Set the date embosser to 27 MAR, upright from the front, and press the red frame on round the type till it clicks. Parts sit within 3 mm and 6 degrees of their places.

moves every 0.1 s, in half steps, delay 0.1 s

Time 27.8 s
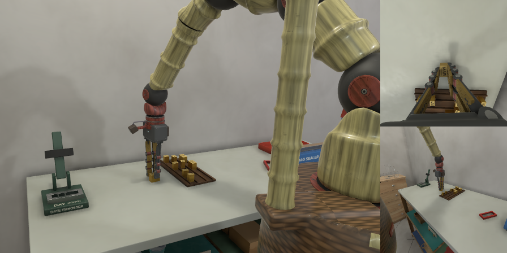C515 R470611513500600500444500583019e520465460

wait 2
R502488499
R502476499
R502456499
R500440496
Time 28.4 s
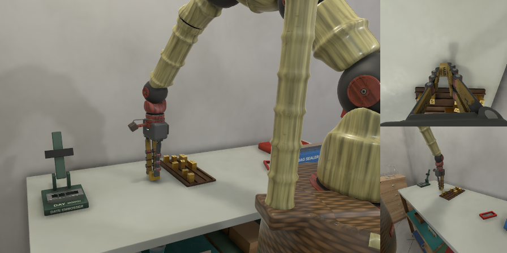C515 R470605513499600500444499583019e521462458

R488422488500502500500
R471418473499504498500
R446436456499504498500
R427462442500504500500
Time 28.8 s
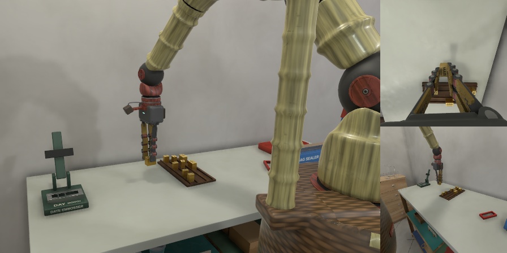C515 R464591508500600500446500584019e521453452

R417482436500504500500
R415492435500506500500
R418496433498506501500
R418494433499504503500
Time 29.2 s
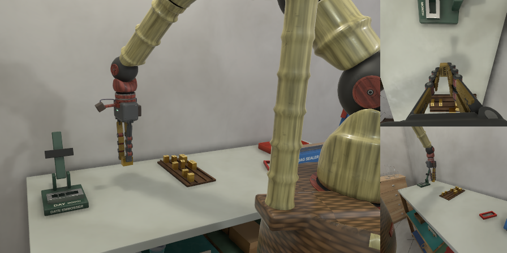C515 R445590494501600500449500586019e512456444

R418494431499504503500
R416494432501506502500
R417498434501506502500
R420502437
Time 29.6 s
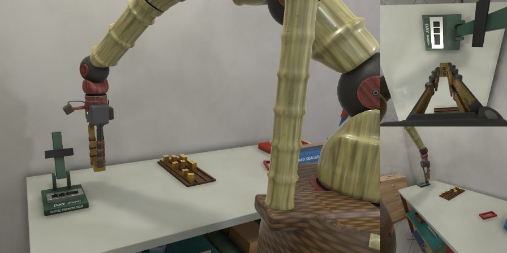C515 R423590478500600500453500588019e502461436

R433508446499502503500
R451518458
R475526478
R494524492
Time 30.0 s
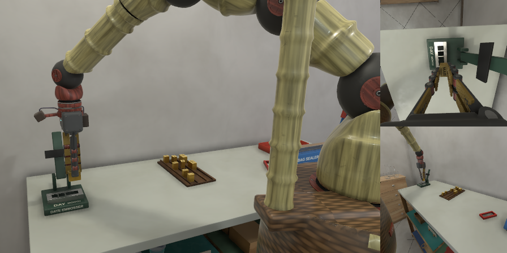C515 R414595470500600500454500589019e495468432

R504514498500502500500
hold
hold
R502496499
hold
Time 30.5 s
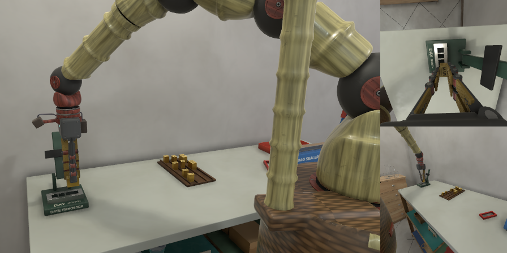C515 R414597470500600500454500589019e494470432

hold
hold
hold
R504494498
R504492498
